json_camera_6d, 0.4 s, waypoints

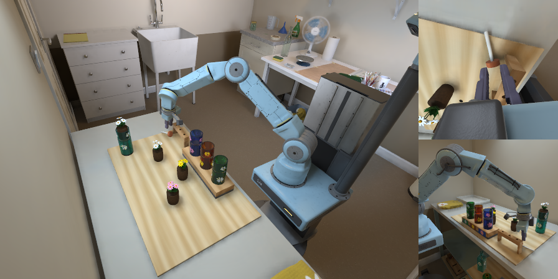R -215 -71 1164, -17 72 67, 55 -49 67, 20. Base. Camera 762, 6 -78 -62
{"arm": {"position": [-0.215, -0.071, 1.164], "rotation": [-0.817, -0.484, 0.313, 0.550, -0.494, 0.673], "gripper": 0.020}, "base": [0.000, 0.000, 0.000]}

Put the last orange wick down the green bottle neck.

{"arm": {"position": [-0.223, -0.036, 1.200], "rotation": [-0.836, -0.477, 0.270, 0.514, -0.510, 0.690], "gripper": 0.020}, "base": [0.000, 0.000, 0.000]}
